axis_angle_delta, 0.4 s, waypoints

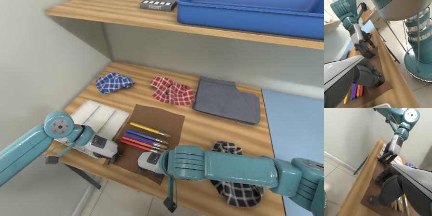R 315 73 803, 0 0 -100, 38 93 0, 45, tips 15 17 125, 21 77 125, 4 77 125. L 340 225 794, 1 1 -100, -6 100 1, 0, tips 13 -55 121, 21 -46 124, 2 -49 125. Base. Head 9 49. Camera 160 12 1323, 65 10 -75, 15 -99 0

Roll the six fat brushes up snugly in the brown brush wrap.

right position: 0.0 0.0 -0.5; rotation: 0.06 -0.70 0.71 0.7; gripper: 4.5; thumb: 0.0 0.0 0.0; index: 0.0 0.1 0.0; middle: 0.0 0.0 0.0
left position: 0.0 0.0 -0.1; thumb: 0.7 -2.5 -1.6; index: -0.4 2.0 -1.2; middle: 0.4 1.1 -0.7
base: 0.0 0.0 0.0
